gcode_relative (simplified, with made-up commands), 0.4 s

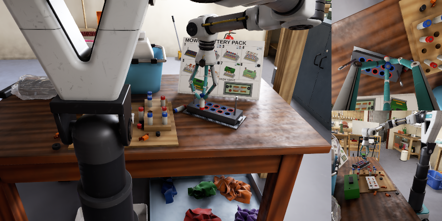R 573 -283 116, -1 0 -100, 71 71 0, 14, tips 0 -10 198, 13 8 199, -13 8 199. Base. Camera -447 -154 596, 88 2 -47, 3 -100 0

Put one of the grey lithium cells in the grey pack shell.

G91 G1 X-9.4 Y-73.2 Z-2.8 A-0.6 B0.2 C-4.4 S12.0
M100 (thumb) 0.0 -1.1 0.1
M100 (index) -1.1 1.1 -1.0
